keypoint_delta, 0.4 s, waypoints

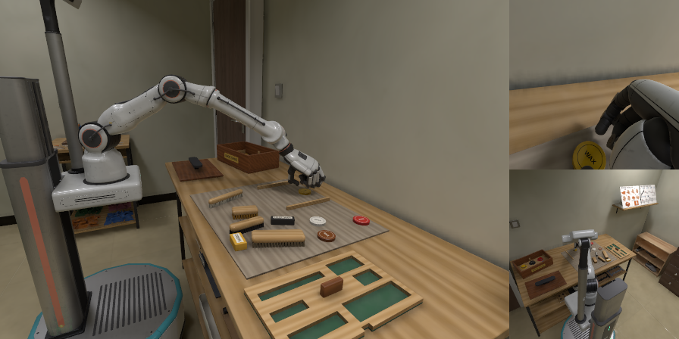R 230 403 1075, 8 96 26, 94 1 -34, 32, tips 22 29 159, 22 103 160, 9 62 105, -14 57 94, -30 56 85. Base. Camera 440, 0 29 96, 100 -1 0

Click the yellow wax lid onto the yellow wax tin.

R500505498498500501507499497t500500500i500500500m500500500r500500500l500500500 B500500500
